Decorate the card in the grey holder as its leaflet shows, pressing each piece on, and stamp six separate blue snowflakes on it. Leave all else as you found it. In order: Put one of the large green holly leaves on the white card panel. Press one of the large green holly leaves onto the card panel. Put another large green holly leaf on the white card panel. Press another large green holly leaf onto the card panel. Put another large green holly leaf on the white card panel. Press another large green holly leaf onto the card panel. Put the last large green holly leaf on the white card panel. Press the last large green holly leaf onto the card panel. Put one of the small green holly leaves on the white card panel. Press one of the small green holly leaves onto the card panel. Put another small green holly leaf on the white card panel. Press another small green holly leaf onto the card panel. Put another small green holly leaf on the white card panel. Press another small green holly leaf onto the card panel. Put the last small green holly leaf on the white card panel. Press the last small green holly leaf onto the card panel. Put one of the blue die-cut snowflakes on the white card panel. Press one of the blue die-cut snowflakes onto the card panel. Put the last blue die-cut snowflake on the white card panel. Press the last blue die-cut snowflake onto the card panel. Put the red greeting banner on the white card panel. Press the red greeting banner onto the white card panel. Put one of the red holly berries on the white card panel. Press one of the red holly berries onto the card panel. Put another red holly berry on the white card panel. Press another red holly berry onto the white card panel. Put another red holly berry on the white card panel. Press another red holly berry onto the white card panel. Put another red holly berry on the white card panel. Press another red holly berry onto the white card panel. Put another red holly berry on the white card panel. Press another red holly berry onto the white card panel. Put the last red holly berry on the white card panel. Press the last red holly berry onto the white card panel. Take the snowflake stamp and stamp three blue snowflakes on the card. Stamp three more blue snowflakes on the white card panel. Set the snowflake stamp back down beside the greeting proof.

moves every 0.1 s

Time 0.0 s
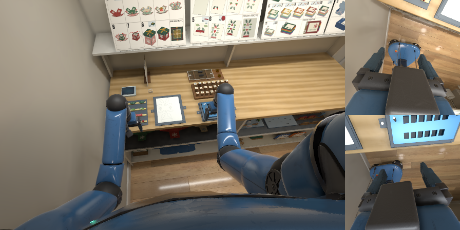C558 R561702371500600500597500523094e553644292 L448681337500600500597500524094e446647261 E487558

hold
B501500499
B505499495
R500500500 L500500500 B510497490
B514496485
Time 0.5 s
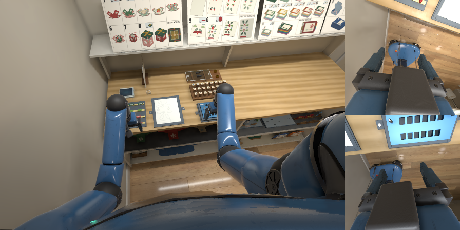C558 R561702372500600500597500523094e553644293 L448681337500600500597500524094e446647261 E487558

B518495480
B522494476
B525493473
B528492470
B531491467
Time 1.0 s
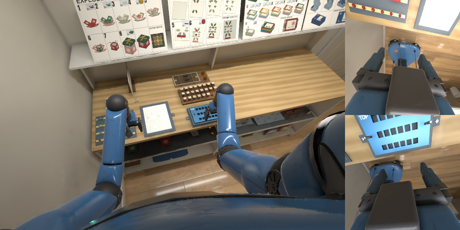C558 R561702372500600500597500523094e553644291 L448681337500600500597500524094e446647258 E487558

B532491465
B533491464
B534490463
B534490463
B533490464
